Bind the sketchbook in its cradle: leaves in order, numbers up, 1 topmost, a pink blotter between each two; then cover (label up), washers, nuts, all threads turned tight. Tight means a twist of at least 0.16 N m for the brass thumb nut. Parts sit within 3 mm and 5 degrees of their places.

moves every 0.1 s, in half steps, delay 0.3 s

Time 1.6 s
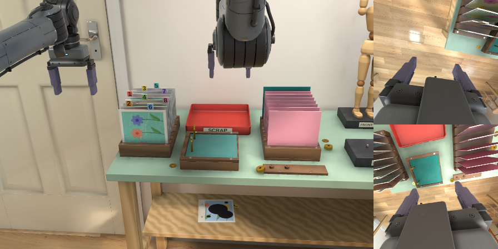C525 R525587513500600500599500489094e521540423 L415590499500600500599500489094e396545411

hold
B504499500
B513497500
B525494500
B537490499
B547488499
B555486499
B559485499
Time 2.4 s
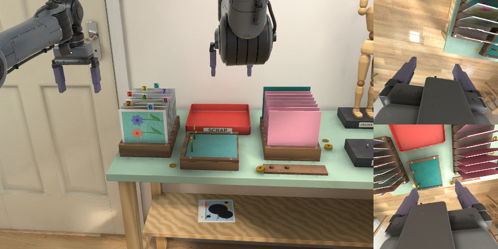C525 R527587520500600500599500489094e523540428 L418590506500600500599500488094e397545416

B561485499
B559485499
B555486499
B549488499
B540490499
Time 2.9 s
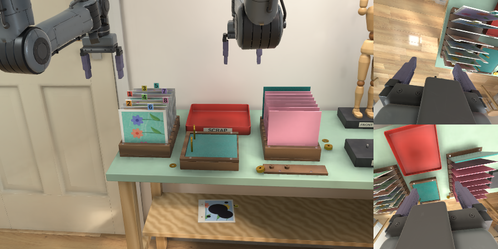C525 R540586550500600500599500488094e534540457 L430590536500600500599500488094e409545445

B528493500
B516496500
hold
hold
hold
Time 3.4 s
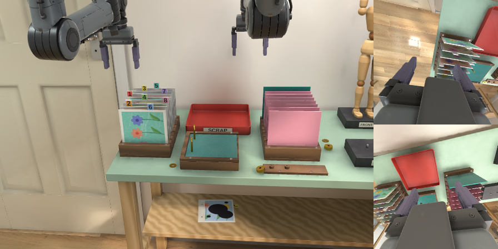C525 R549586572500600500599500488094e543540480 L439590558500600500599500488094e418545469

hold
hold
hold
hold
E505501
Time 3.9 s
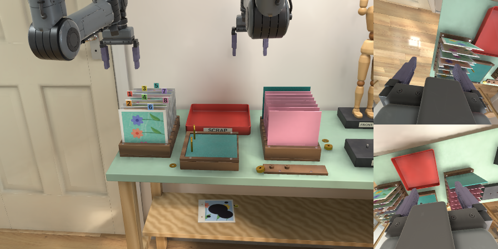C525 R548587572500600500599500488094e544540481 L439590558500600500599500488094e418545470

E526506
E558512
E588519
E605522
E602522
E579517
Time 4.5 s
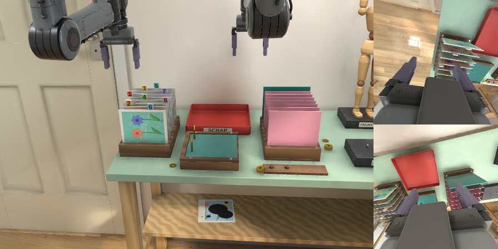C525 R548587572500600500599500488094e544540482 L439590558500600500599500488094e418545470

hold
hold
hold
hold
hold
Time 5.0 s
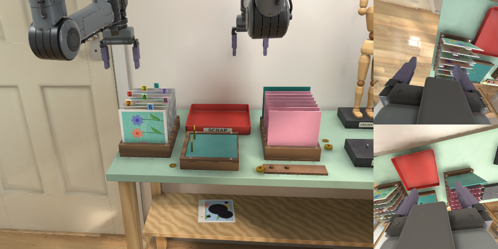C525 R548587572500600500599500488094e544540482 L439590558500600500599500488094e418545470

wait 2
L484500502500492500500
L466500504500482500500
L436500508500468500500
L412500509500456500500
L401500510500450500500
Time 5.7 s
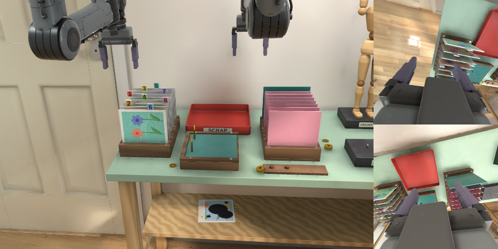C525 R549587572500600500599500488094e544540482 L436590558500600500600500492094e418545470

L405500512500452500500
L429500509500464500500
L456500505500478502500
L480500502500490502500
hold
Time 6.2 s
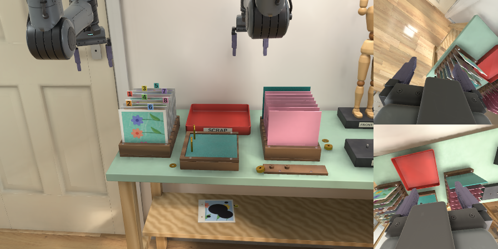C525 R548587572500600500599500488094e544540482 L413590561501600500595499532094e416545471

hold
L500500500500500500500
hold
R500498504502500500500
R499496510508500497500
R497490523513498494500
R494486533519496492500
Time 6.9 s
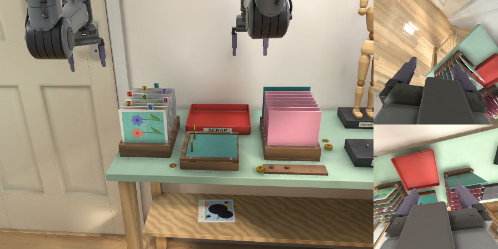C525 R548587572500600500599500488094e544540482 L409590561500600500592500539094e415545472

R489478544527496491500
R482470551535494490500
R471462558541492491500
R455454560547488492500
R439444558552484496500
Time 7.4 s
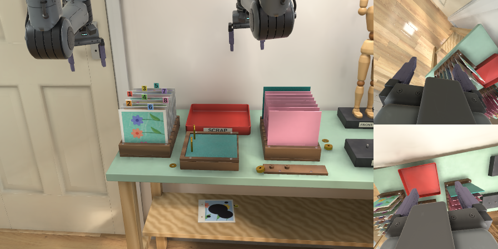C525 R547582580507598519599495490094e546540481 L409590561500600500592500539094e415545472

R418434551557480501500e530502478
R394426537559476507500e535502477
R373424518558470513500e535502475
R352420492555464521500e535500475
R330412461554458528500e537498475
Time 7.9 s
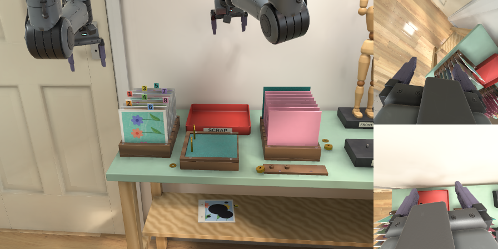C525 R530567595504578563600494501094e553541477 L409590561500600500592500539094e415545472

R301406424549446534500e543494487
R276410387534426532500e547482518
R294436370516418516500e545470553
R346474376501424496500e539462574
R399510382494432481500e534456578
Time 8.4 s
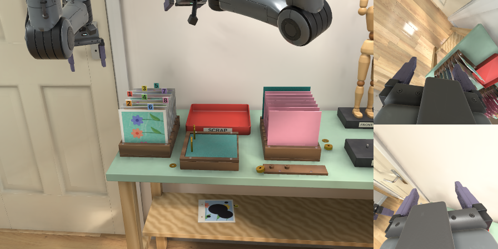C525 R483544585458536583590508542094e563540471 L409590561500600500592500539094e415545472

R442536388490440471500e531452575
R475552394490448465500e529450571
R506562404489454461500e527448567
R534566417487462457500e524448560
R556566433488470455500e521448554
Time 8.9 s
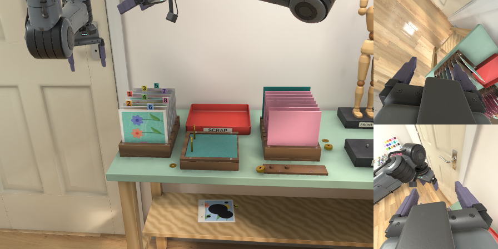C525 R451542552421545542548503588094e573530488 L409590561500600500592500539094e415545472

R568560447491474457500e518450548
R576554462491480459500e515454540
R579546474493486463500e514458533
R574534483496490466500e512462529
R565526490497492472500e507468523
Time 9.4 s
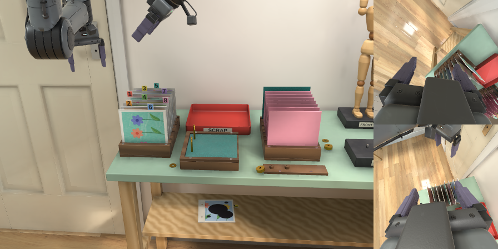C525 R463559532435575513519500598094e579517503 L409590561500600500592500539094e415545472

R550518496497494478500e504476518
R534512498498498484500
R518504500
hold
hold
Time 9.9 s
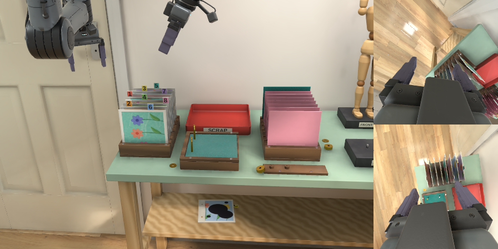C525 R480567527456590505512500599094e582508509 L409590561500600500592500539094e415545472

hold
R500500500
hold
R500502500
R500510500e499508504 L500510500e498512500
R500524500e499524504 L500524500e498526500
R500538500e498538502 L500538500e500538500
R500548500e498546498 L500548500e502542500
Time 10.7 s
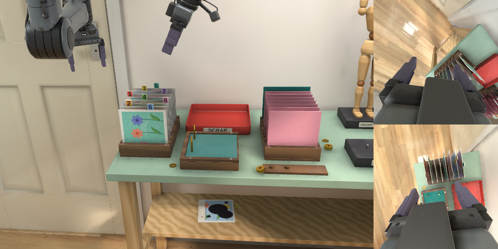C525 R481568527458590505512500599094e583508509 L409590561500600500592500539094e415545472

R500554500e498548496 L500554500e502542500
R500548500e498544498 L500548500e502540500
R500540500e498540500 L500540500e500540500
R500538500e498540502 L500538500e500540500
R500540500e498540502 L500540500e500542500
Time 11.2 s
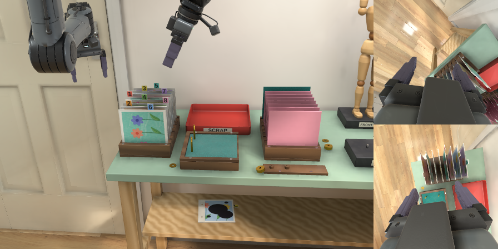C525 R481579527458590505512500599094e582518509 L409601561500600500592500539094e415555472

R500542500e498542502 L500542500e500542500
R500540500e498542502 L500540500e498542500
R500532500e499538504 L500532500e496542500
R500516500e499524504 L500518500e498530500
hold
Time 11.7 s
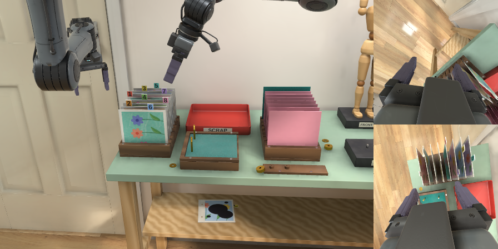C525 R481590527458590505512500599094e582529509 L409613561500600500592500539094e415566472

hold
hold
hold
hold
R500504500500500498460 L500500500
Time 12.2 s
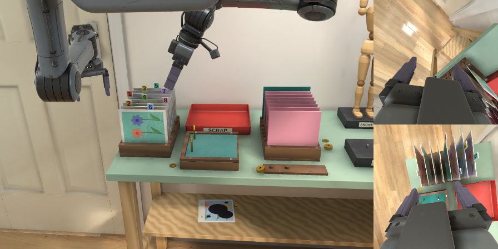C525 R481594528458590505512500599094e582534510 L409617562500600500592500539094e415572472

R500506500500498498460
R498510500500498500460
R498516500
R498520500500500500460
R496520500500502500460
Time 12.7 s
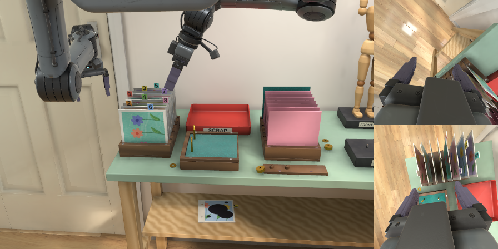C525 R481595527458591505511500599094e582534510 L409617561500600500592500539094e415572472

R496520500502500500462
R498520500
R496520500500500500500
R494522501
R490530501
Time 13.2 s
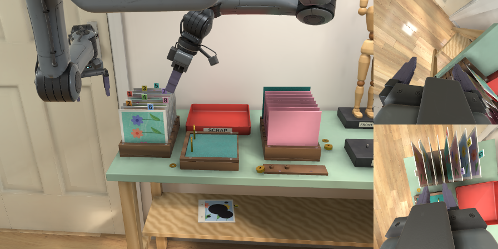C525 R480600527458591505511500599027e581537509 L409617561500600500592500539094e415572472

R486536502
R480544502
R478548503
R478548501
R480542502
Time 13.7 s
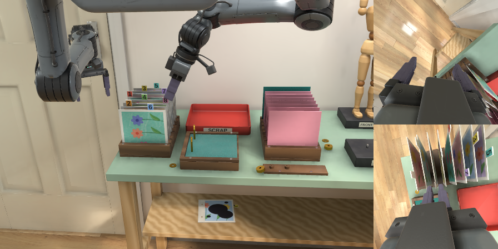C525 R478608528458591505511500599016e579540507 L409617561500600500592500539094e415572472

R486530502
R492518501
R498508500
hold
hold
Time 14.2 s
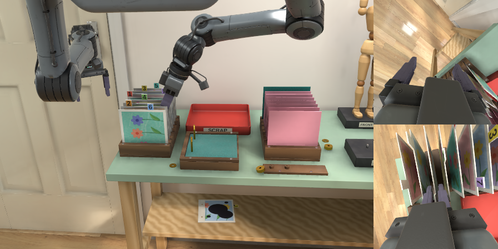C525 R472619528458591505511500599016e573545505 L409617561500600500592500539094e415572472

R500500500500500500484
hold
hold
hold
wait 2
R500496500
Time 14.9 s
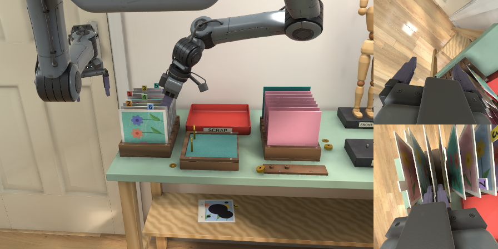C525 R472620528458591505511500599007e573546505 L409617561500600500592500539094e415572472

R500486500
R500470500
R500450500
R510436499498502500500
R526432497496504502500e532470510
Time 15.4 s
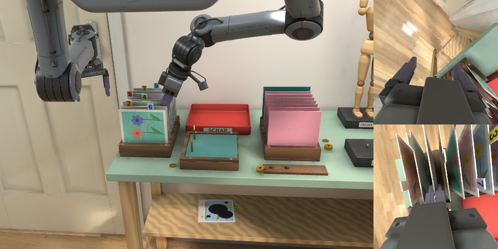C525 R472618528458591505511500599006e573545506 L409617561500600500592500539094e415572472

R550436494495508507500
R575442489491512511500
R591450483488518516500
R596456480483526522500
R592466476479532527500
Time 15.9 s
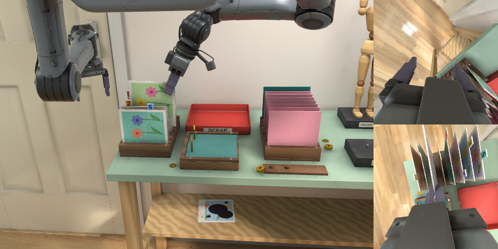C525 R480601527455589504516503599006e580539507 L409617562500600500592500539094e415572472

R585476471476536531500
R572488467474540535500
R562498462472542536500
R555506459472544538500
R549512458472544538500
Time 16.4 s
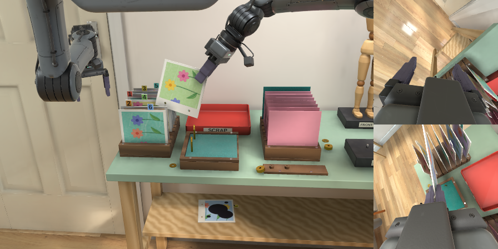C525 R505591521437577504539528588006e609529482 L409617561500600500592500539094e415572472

R543520458472544538500
R534528462471544540500
R520538465471544540500
R508548469471542540500
R501554472471542540500e483542478
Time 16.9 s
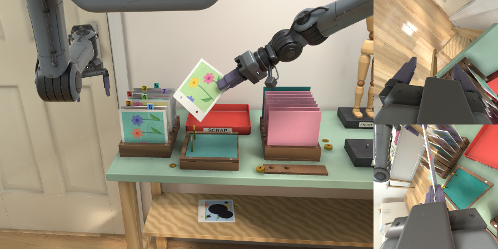C525 R518594509417554517553565555006e622516455 L409617561500600500592500539094e415572472

R501558472473542540500e475556475
R501558476474538537500
R501556478476534533500
R500550486483526524500
R501542492490516515500
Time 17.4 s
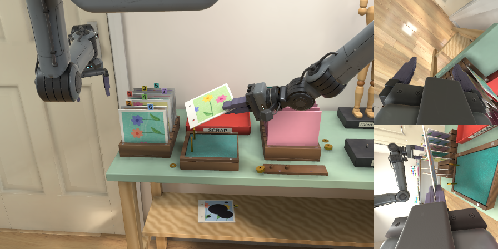C525 R520608501413528540536592514006e619523446 L409617562500600500592500539094e415572472

R501532496495508507500
R500522500
R500514500
R500508502
hold
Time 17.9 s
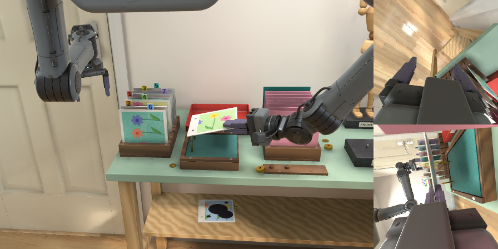C525 R521620498417519552521598498006e610536439 L409617561500600500592500539094e415572472

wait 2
R498498498
R494498497500500498500
R494498497
R494500499
R496508499
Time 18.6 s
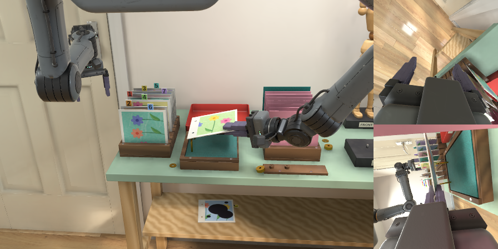C525 R520621498417519552521598498006e609537440 L409617561500600500592500539094e415572472

R498516500
R500520500
R500520500500500498500
R500524500
R500528500
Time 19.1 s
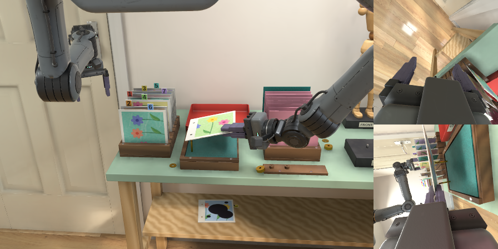C525 R519623497417520552522597497006e608539439 L409617561500600500592500539094e415572472

R502530500
R500530500
R500530500
R500528500
R500518500
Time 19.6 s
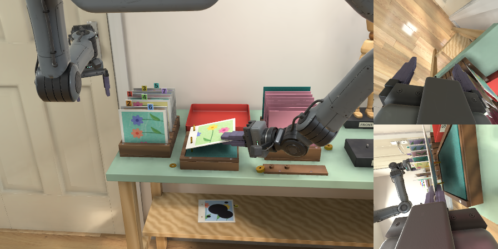C525 R519630497417521552523597497006e605543440 L409617561500600500592500539094e415572472

hold
hold
hold
R500500500500500500510
hold
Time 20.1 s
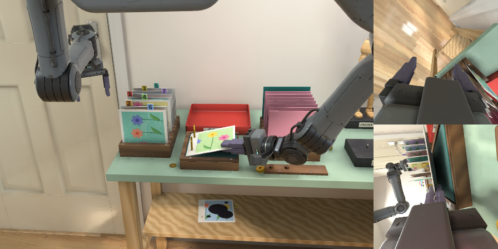C525 R519635497417521552523597497006e601547440 L409617561500600500592500539094e415572472

hold
hold
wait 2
R506500497
R511500493
R524500485
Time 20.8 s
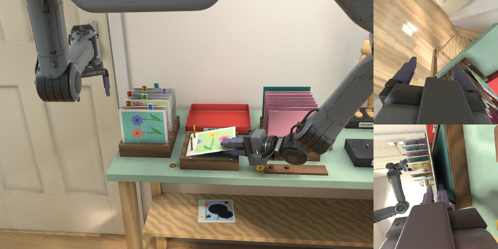C525 R519635497417521552523597497016e601547440 L409617561500600500592500539094e415572472

R541500475
R554500467
R560498464502498500500
R561490468505494495500
R558476477510486487500
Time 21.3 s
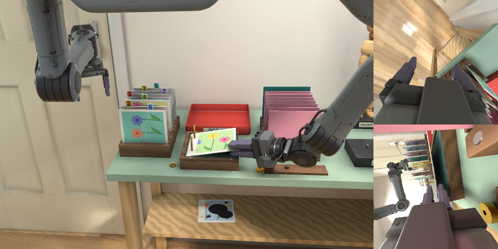C525 R526635493417521552523597497016e603544438 L409617561500600500592500539094e415572472

R555460487515476478500
R552446500522468469500
R551436506528462464500
R551434506530460464500
R553438507528458464500
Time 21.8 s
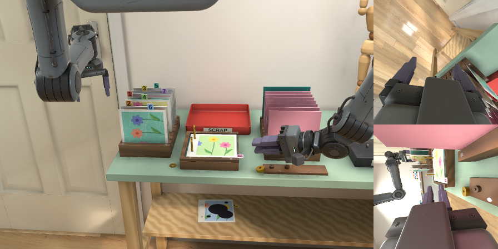C525 R542629487414527543535593510016e612533439 L409617561500600500592500539094e415572472

R556444511528458462500
R558448515530458462500
R561450517530456462500
R563456516530456462500
R565466518528456464500
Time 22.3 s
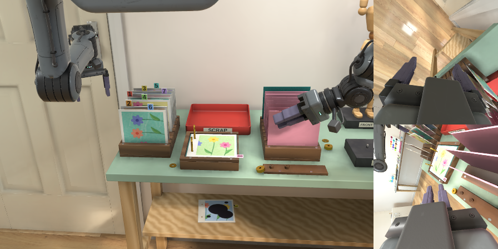C525 R557612489416550520553568551016e625505446 L409617561500600500592500539094e415572472

R567478522528456464500
R567492524530454462500
R569502524530454462500
R570508526528456462500
R562510525524462467500
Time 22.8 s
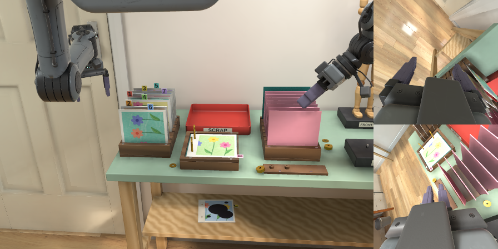C525 R575603494434575505542531585016e626489445 L409617561500600500592500539094e415572472

R545508521519470475500
R528506513512480484500
R511506507505492491500
R502504502501498496500
hold
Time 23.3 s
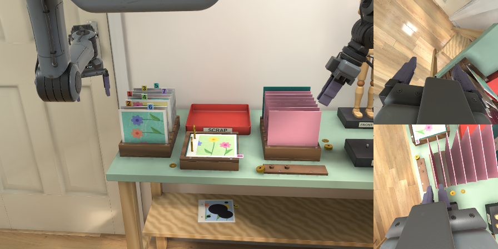C525 R591604501456590504513502599016e626487445 L409617561500600500592500539094e415572472

hold
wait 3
R498500498
hold
hold
hold
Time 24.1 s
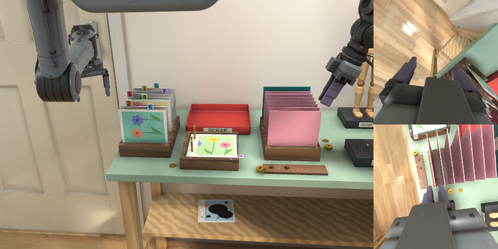C525 R591605501459591504511500599016e626488445 L409617561500600500592500539094e415572472

R498508500
R492516501
R484530500
R480544502
R478550503
R478546503
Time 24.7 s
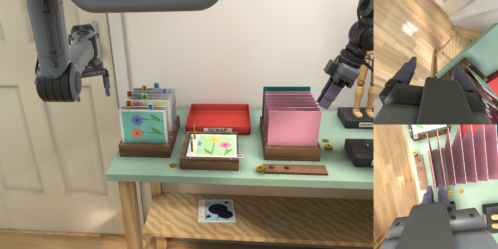C525 R590607501459591504511500599016e626489446 L409617561500600500592500539094e415572472

R486534502
R492520501
R496510500
hold
hold
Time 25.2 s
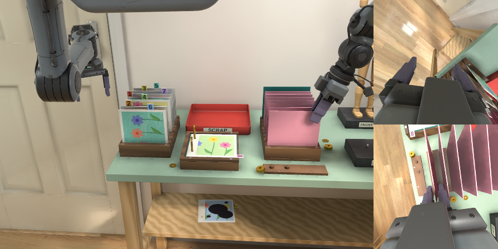C525 R585619501459591504511500599016e626499449 L409617561500600500592500539094e415572472

hold
R500498500500500500484
hold
hold
hold
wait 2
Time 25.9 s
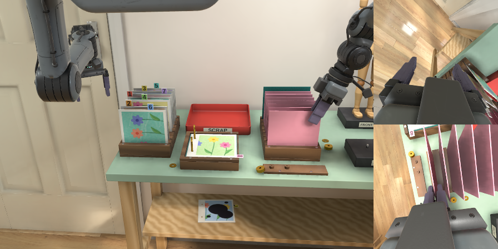C525 R584619501459591504511500599006e626500449 L409617561500600500592500539094e415572472

R500496500
R500486500
R500466500
R500446500500502502500
R490438499497506506500
R475446495490514513500
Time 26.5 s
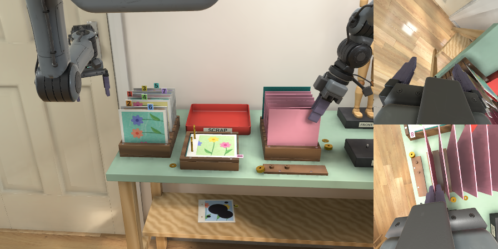C525 R584617501459591504511500599005e626499449 L409617561500600500592500539094e415572472

R455462494483524522500
R435480492476536533500
R422494492471542540500
R418502492469544540500
R418508492469546540500
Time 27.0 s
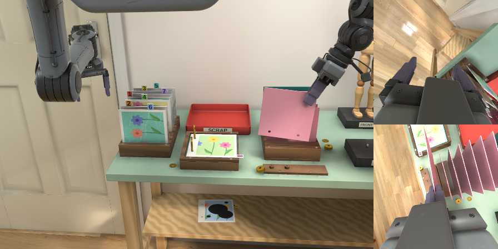C525 R577604500448586503525511596005e626490446 L409617561500600500592500539094e415572472

R419512494469546540500
R419514494469546542500
R419516496469546542500
R421518496469546540500e488554501
R421520498469546540500
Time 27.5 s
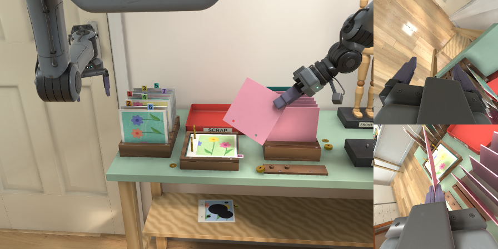C525 R555605498422561509549552570005e626499448 L409617561500600500592500539094e415572472

R425522499469544540500
R427524497467544540500
R433526498468544538500
R441528499472542536500
R454530500477532529500
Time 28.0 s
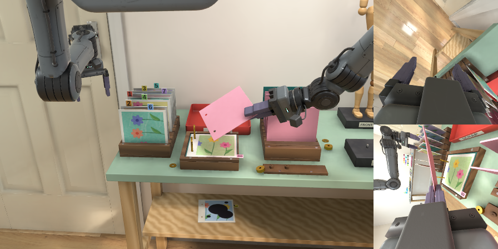C525 R533611498411534531543586527005e622516447 L409617561500600500592500539094e415572472

R472532501486520518500
R486530502493510509500
R496524500
R500516502
hold
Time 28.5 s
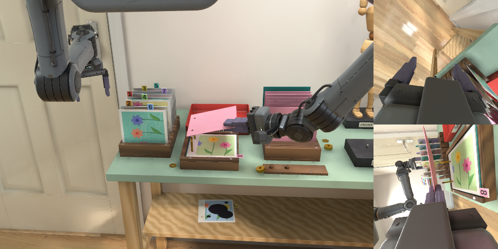C525 R521619498416519551522598498005e611535440 L409617561500600500592500539094e415572472

R500502500
hold
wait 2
R500504500
R500510500
R498514500
